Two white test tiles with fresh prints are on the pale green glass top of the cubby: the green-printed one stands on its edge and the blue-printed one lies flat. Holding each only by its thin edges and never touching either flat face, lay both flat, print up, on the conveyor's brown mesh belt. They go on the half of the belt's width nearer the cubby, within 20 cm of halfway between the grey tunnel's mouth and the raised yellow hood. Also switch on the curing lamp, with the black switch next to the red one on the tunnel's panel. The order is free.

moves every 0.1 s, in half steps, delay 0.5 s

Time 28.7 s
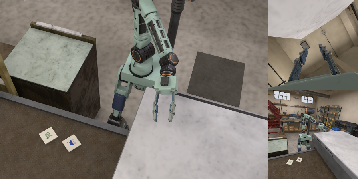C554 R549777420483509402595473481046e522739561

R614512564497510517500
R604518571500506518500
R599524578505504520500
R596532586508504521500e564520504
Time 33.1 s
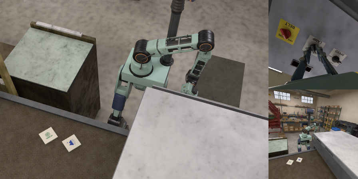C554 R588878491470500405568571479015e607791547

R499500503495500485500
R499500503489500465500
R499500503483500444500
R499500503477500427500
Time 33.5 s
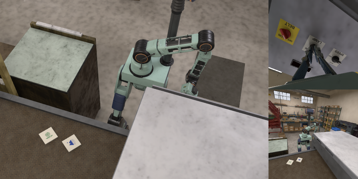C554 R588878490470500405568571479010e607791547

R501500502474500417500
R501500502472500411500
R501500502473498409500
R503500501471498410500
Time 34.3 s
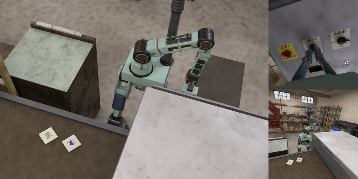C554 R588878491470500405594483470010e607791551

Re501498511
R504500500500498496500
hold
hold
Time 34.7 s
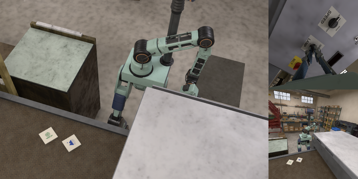C554 R587878491470500405571434478010e608790554

R506500499498498496518
R507500501498498496535
R511500508
R508500521501500497540e498498496
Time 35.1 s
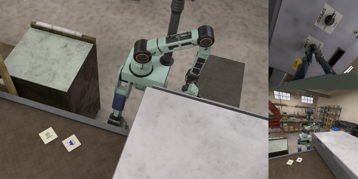C554 R587878491470500405567429479010e608790555

R513500540502500499534e498500496
R517500556500500500540e503508496
R520500568e506512499
R520500564498500501525e507514505
R517500552e506514504
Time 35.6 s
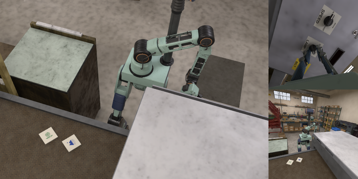C554 R589878492470500404567428480038e608790555

R511500539e504508504
R505500520500502500500
hold
R500502500
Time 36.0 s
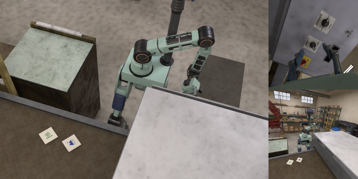C554 R593878505471500404566428479087e609792556

hold
R500500500
hold
hold
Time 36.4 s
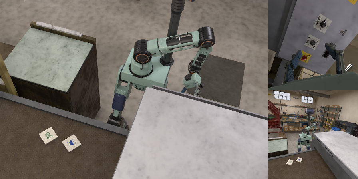C554 R595878512470500405566428479099e609793556

hold
hold
hold
hold
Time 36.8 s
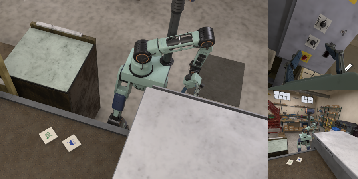C554 R595878512470500405566428479099e609794556

hold
hold
hold
hold
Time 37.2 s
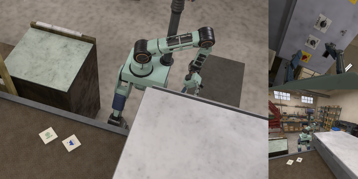C554 R595878512470500405566428479099e609793556

hold
hold
hold
hold
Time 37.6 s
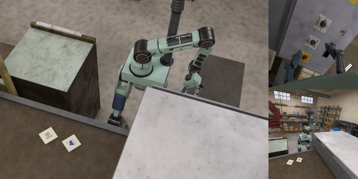C554 R595878512470500405566428479099e609793556

done
